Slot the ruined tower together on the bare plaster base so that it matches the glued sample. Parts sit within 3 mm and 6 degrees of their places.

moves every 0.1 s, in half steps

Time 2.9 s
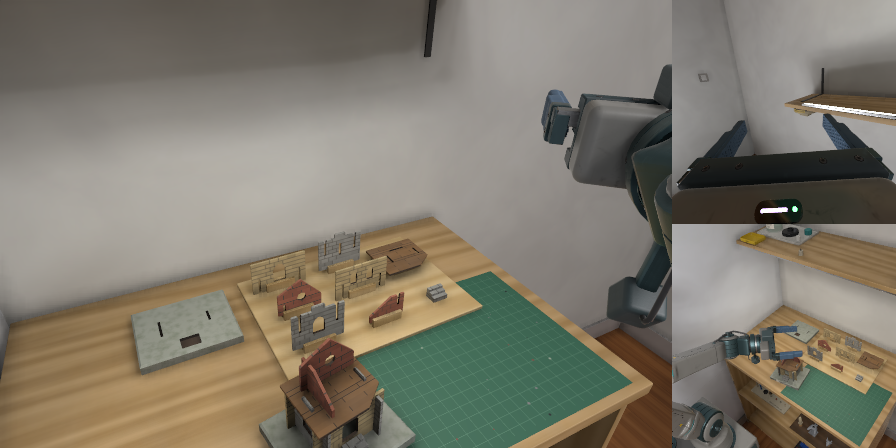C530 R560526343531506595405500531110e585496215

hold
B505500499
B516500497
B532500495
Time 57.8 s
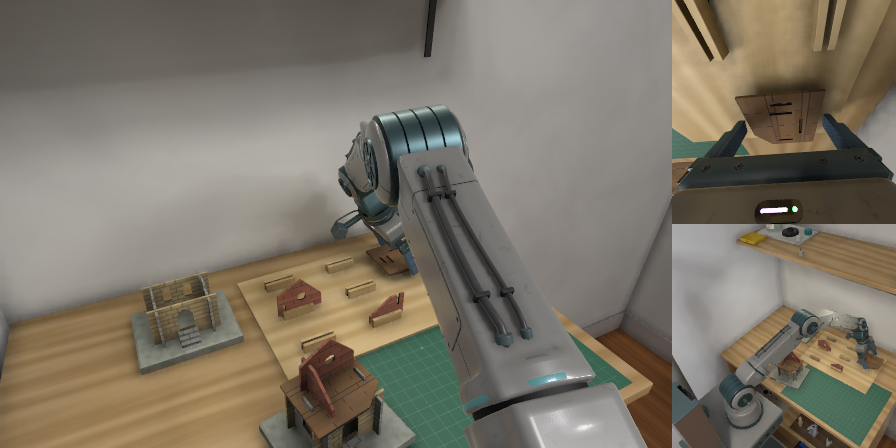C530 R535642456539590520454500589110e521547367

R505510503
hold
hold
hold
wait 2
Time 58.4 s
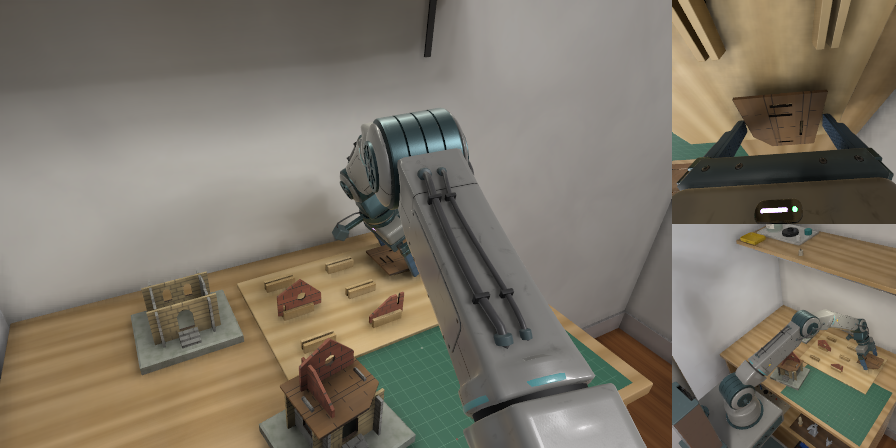C530 R535643457539590520454500589110e521549368

R500500500500500500472
hold
hold
hold
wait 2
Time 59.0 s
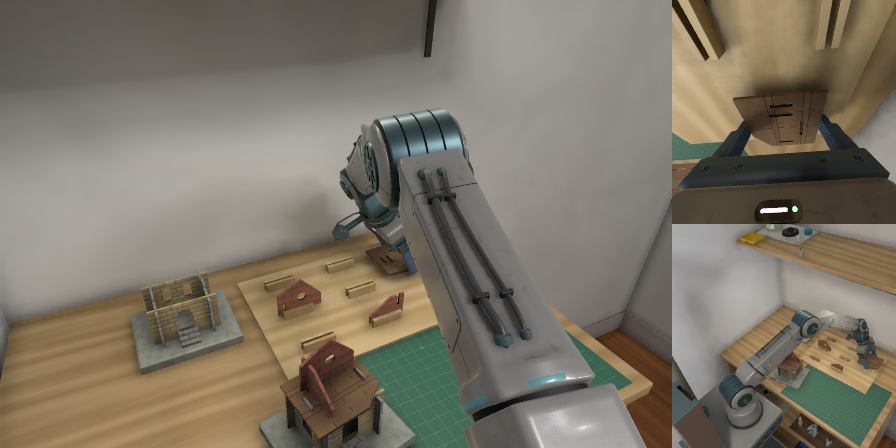C530 R535643457539590520454500589095e521549368

R500474500
R495448497
R475424486
R450422475
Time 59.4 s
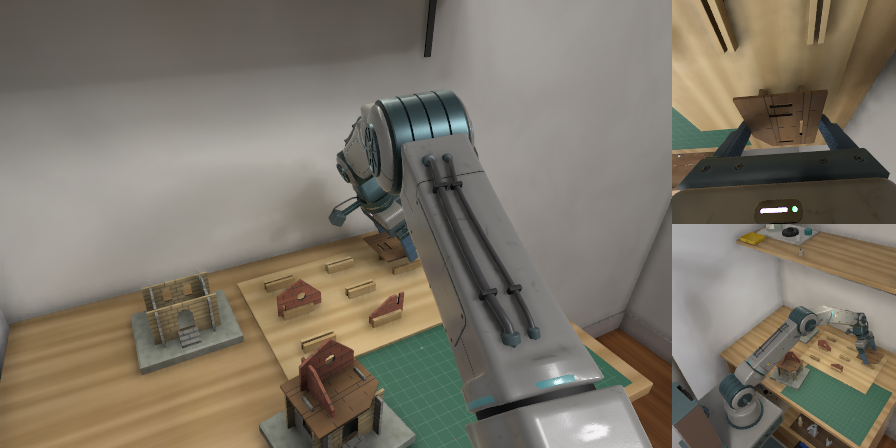C530 R532632455539590521454499589095e521543365

R423438462
R406462452
R397478447
R397480447
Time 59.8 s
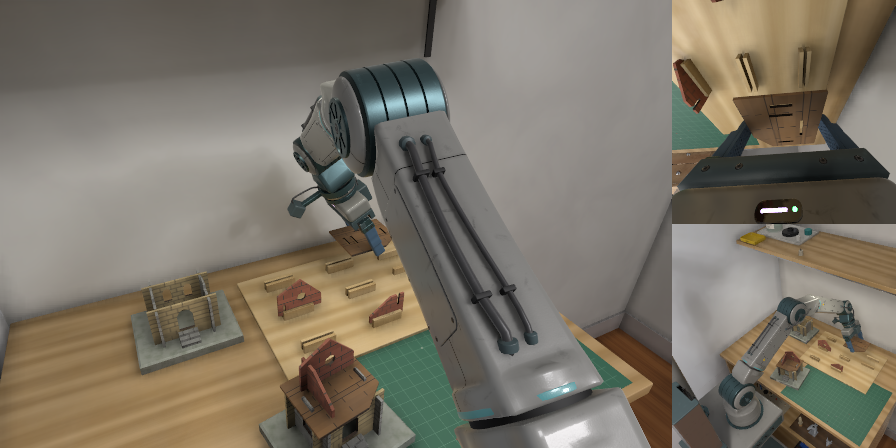C530 R513624445539590521454500589095e512534358

R397482447500502500500
R397482447
R397482447e446492464
R397482447
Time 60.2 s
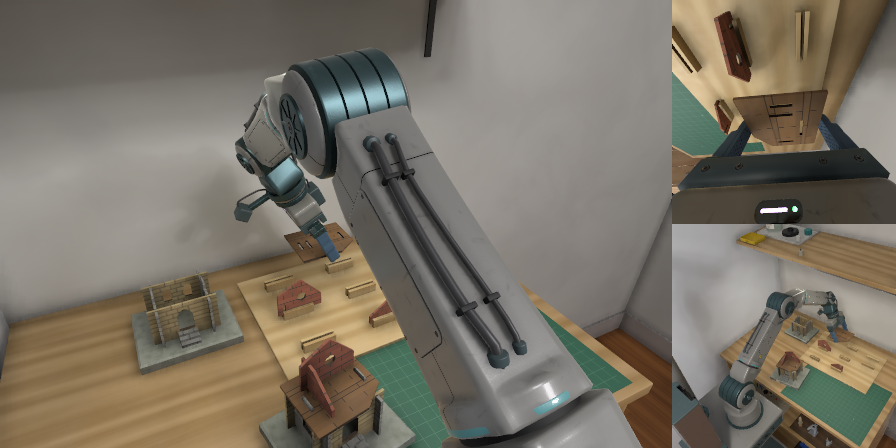C530 R491620435539590521455499589095e502531350

R397484447
R397482447
R397482447
R397482447
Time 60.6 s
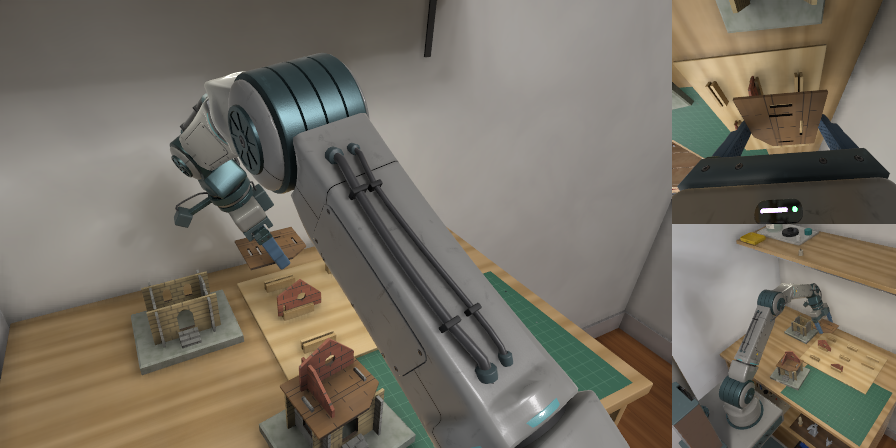C530 R470616424539590521455499589095e492531344

R396484449
R396484449
R397484447500502500500
R399486446
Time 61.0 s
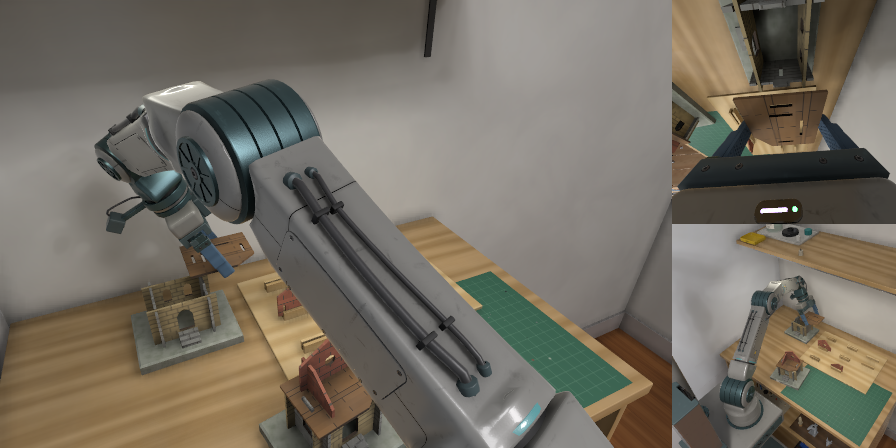C530 R448613413539590520455500589095e483535339

R406504452
R419526460
R451542477
R480540491
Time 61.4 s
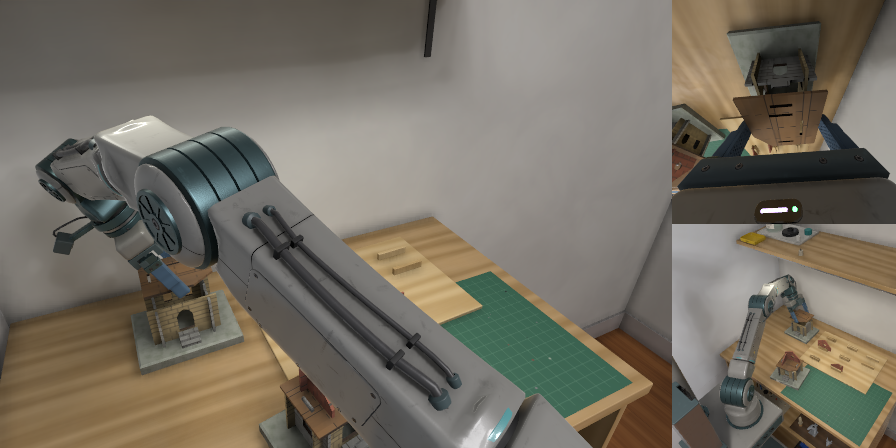C530 R434618406540590520455500590095e474544337

R496526498
hold
R500500500
hold
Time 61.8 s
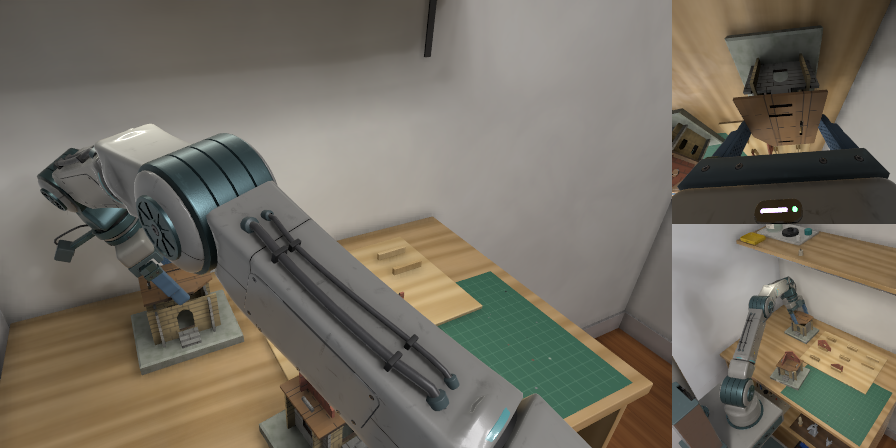C530 R434621406539590520455499590095e474546337

R502500501
R500510500
R500520500
R500522500
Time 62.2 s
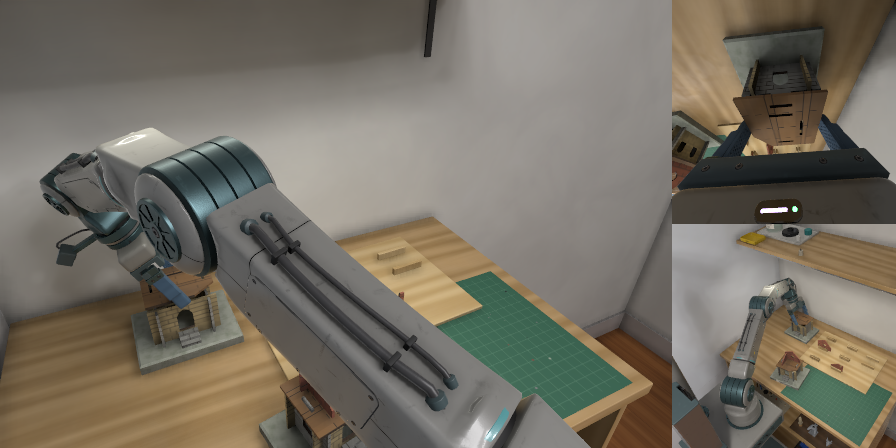C530 R434623406539590520455499590095e473547337

R500518500
R500514500
R500512500
R500510500
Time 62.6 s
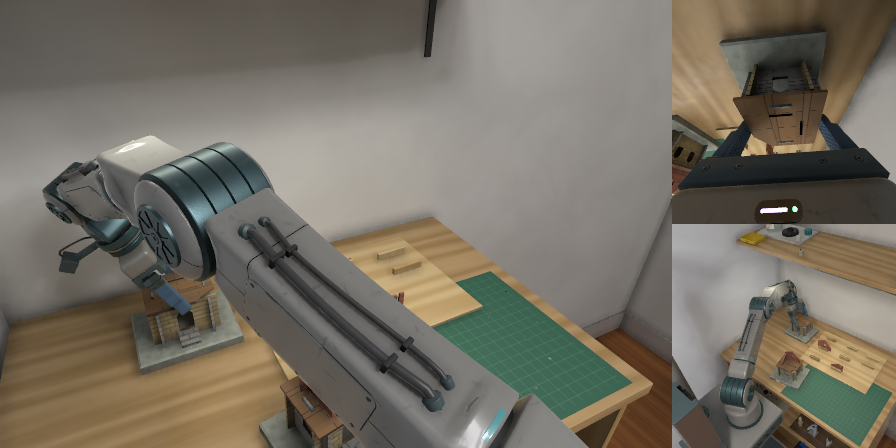C530 R434626406539590520455500590095e473548337

R502508501
hold
hold
hold
R500502500500500500515
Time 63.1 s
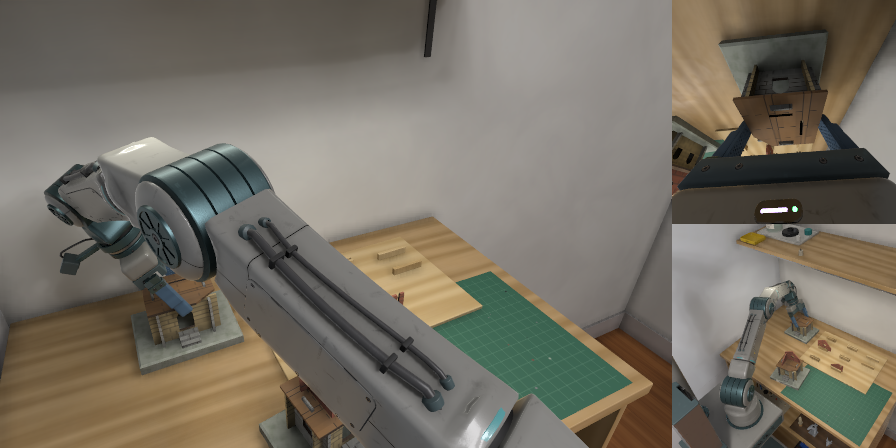C530 R434627406539590520455500590095e473548338

hold
hold
hold
hold
hold
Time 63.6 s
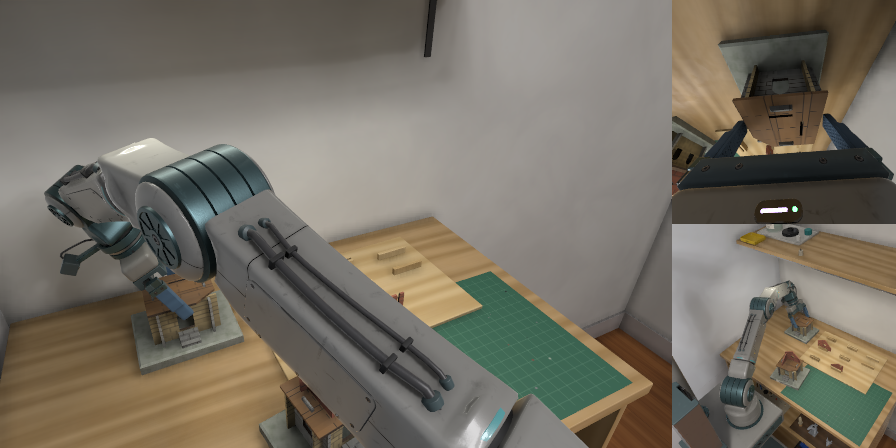C530 R434627406539590520455500590110e473549338

R503474499
R507452499501502503500
R529446498503512508500
R554462499504524515497
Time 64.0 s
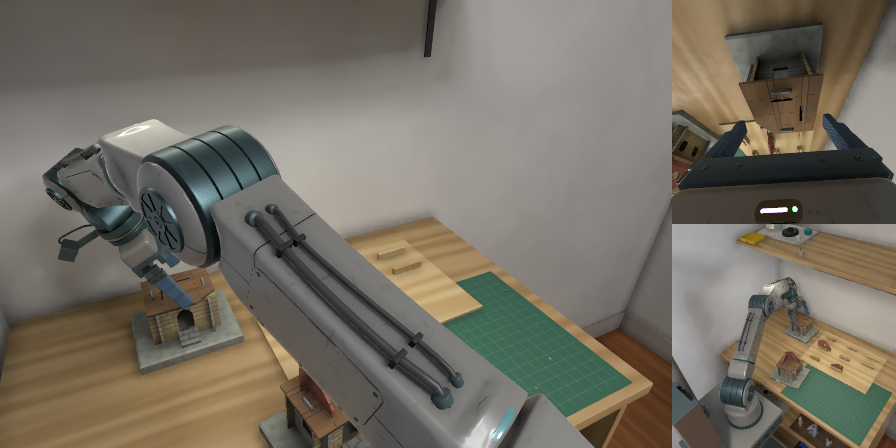C530 R436620406538591520458498591110e475542337

R569480499504530520500
R574494497506532520500
R574504497508534521500
R574506497508534521497
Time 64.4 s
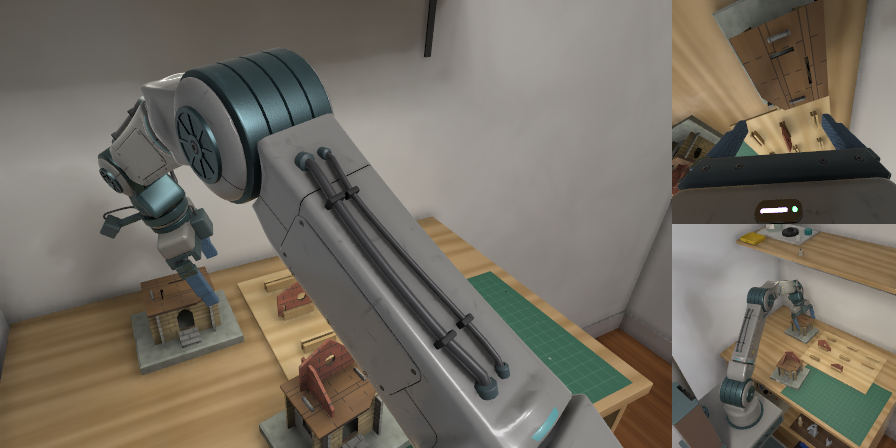C530 R451618405528594516481489597107e486527335

R574506497505534522500
R574506497505534522500
R575504500508532521500
R573504499508532521497
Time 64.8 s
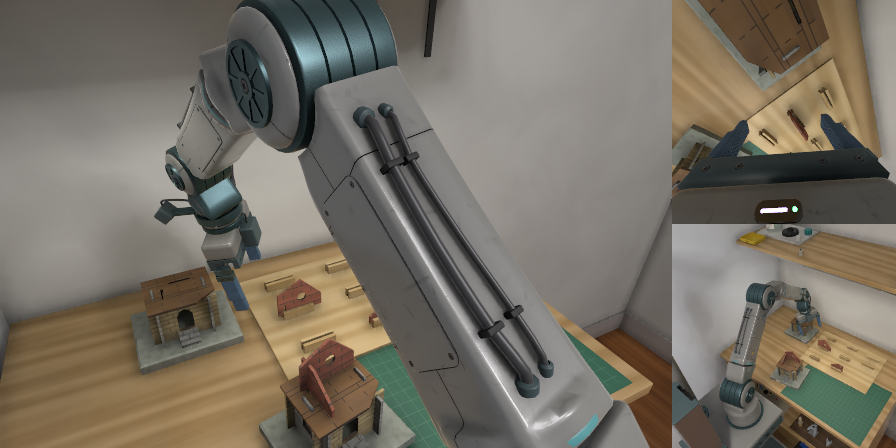C530 R466619405517597516506483598104e497516333

R573504499506534520500e543464487
R573506499505534522500e543468489
R573506499505532522500e546468491
R575504500508532521496e552470493
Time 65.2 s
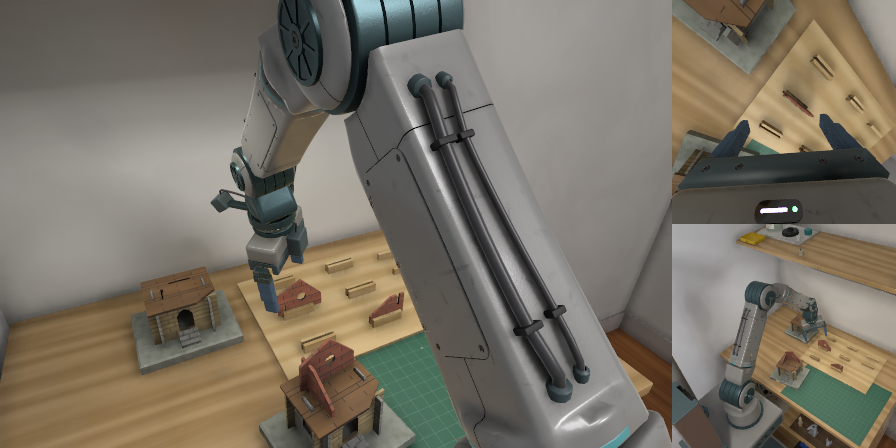C530 R481620404505598518532482593101e506509330

R575504500508534521500
R573504499506534520500
R575504500506532520500
R575504500506532520497
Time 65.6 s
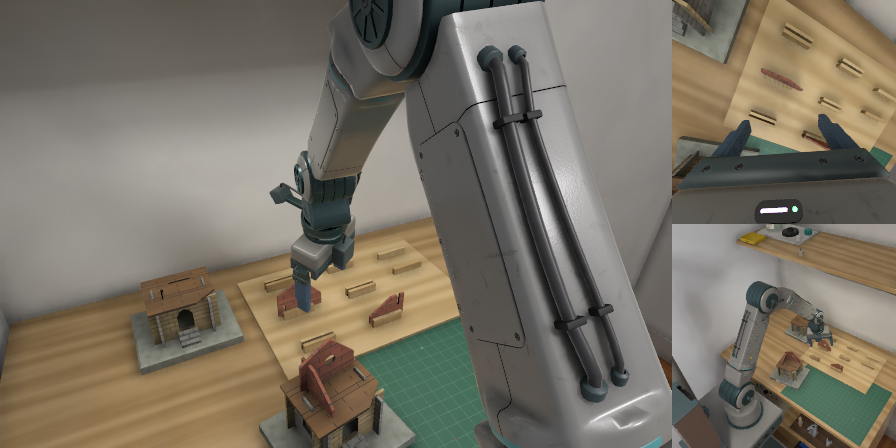C530 R497621404495597523556484581097e517504329

R575504500507532523500
R574504502507534523500
R577504501508534521500
R574504502506532520497
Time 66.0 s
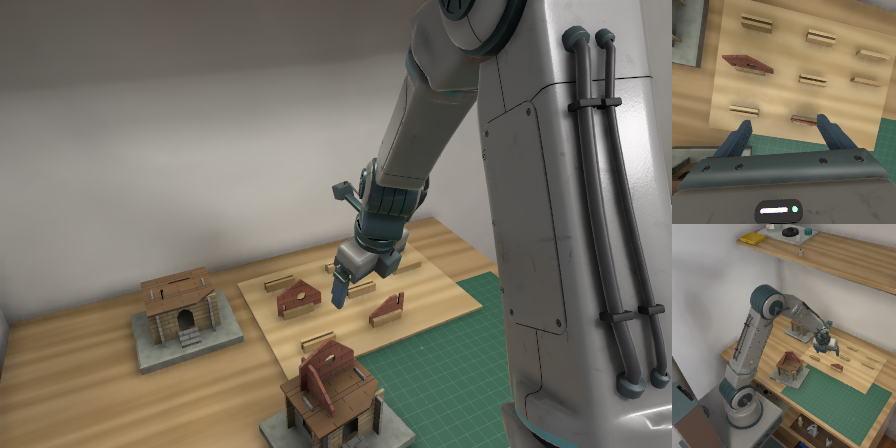C530 R512622404486594530576491565094e531501329

R570506502506530520500
R565510504506528520500
R543520507505522513500
R521528512501512507500
